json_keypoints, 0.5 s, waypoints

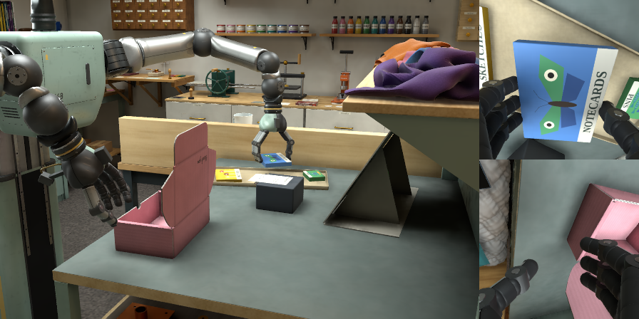R 495 -292 994, 26 40 -88, -45 86 25, 47, tips 0 -33 145, 23 32 147, 0 32 146, -23 31 147. L 555 460 929, 7 -11 -99, 80 60 -1, 85, tips 0 53 145, 23 -50 146, 0 -50 147, -23 -49 147. Base. Camera 1116 -1032 1352, -40 88 -26, 91 42 0
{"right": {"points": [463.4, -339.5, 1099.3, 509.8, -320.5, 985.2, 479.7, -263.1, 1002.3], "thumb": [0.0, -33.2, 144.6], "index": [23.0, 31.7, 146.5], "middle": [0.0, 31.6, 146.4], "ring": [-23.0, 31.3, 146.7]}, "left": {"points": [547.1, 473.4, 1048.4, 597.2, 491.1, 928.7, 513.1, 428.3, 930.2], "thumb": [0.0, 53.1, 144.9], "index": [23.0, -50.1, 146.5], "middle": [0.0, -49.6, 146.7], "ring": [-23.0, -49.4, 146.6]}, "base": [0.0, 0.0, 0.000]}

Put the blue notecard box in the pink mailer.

{"right": {"points": [462.9, -340.1, 1099.3, 509.4, -320.7, 985.3, 479.4, -263.5, 1002.4], "thumb": [0.0, -33.3, 144.5], "index": [23.0, 31.8, 146.5], "middle": [0.0, 31.7, 146.4], "ring": [-23.0, 31.4, 146.7]}, "left": {"points": [501.4, 370.8, 1081.7, 538.9, 395.3, 961.8, 486.8, 323.4, 963.7], "thumb": [0.0, 42.0, 145.0], "index": [23.0, -46.5, 146.5], "middle": [0.0, -43.1, 146.7], "ring": [-23.0, -42.8, 146.6]}, "base": [0.2, 0.1, 0.000]}
